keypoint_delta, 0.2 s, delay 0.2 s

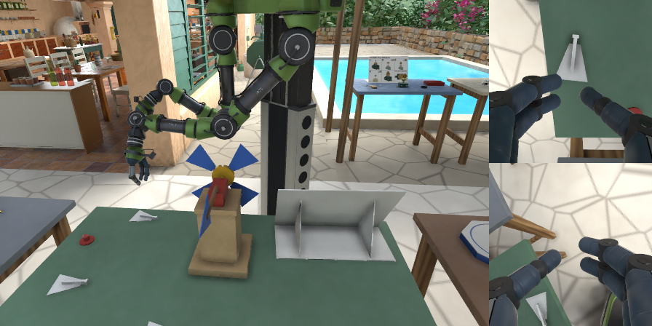R -512 476 1366, -49 86 14, 51 16 84, 18, tips 0 -18 146, 12 17 146, -12 17 146. L -438 603 1097, 1 100 4, -24 4 -97, 18, tips 0 18 145, 12 -17 146, -12 -17 146. Base. Camera 797, -1 44 90, 100 2 0

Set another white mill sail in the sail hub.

R500543500503501504498500496t500501499i500500500m500499500 L500544500i500501500m500500500 B500500500
